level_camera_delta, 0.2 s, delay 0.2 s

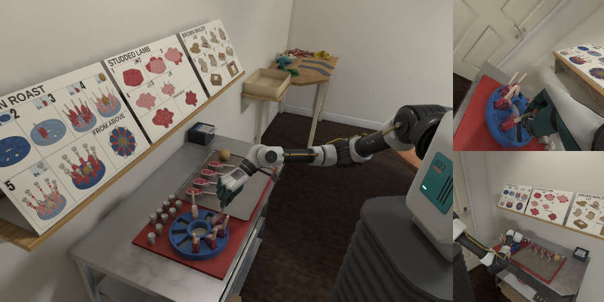R 14 751 808, -36 92 -12, -64 -34 -69, 0, tips 16 37 124, 16 57 126, 7 44 67, -10 42 60, -22 40 54. Base. Camera 884, 2 54 84, 100 -3 0

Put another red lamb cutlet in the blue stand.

R500500500500500500507t500492500i499508500m500500501r501500500l500500501 B500500500
